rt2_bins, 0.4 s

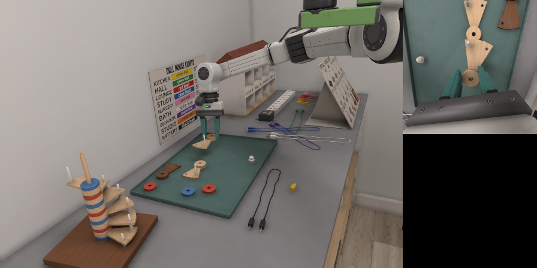R 876 -193 89, -6 20 -98, 95 31 0, 38. Base. Camera 351 672 509, 51 -77 -38, -85 -51 -10

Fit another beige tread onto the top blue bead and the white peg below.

0 133 192 181 127 128 81 173 128 128 128
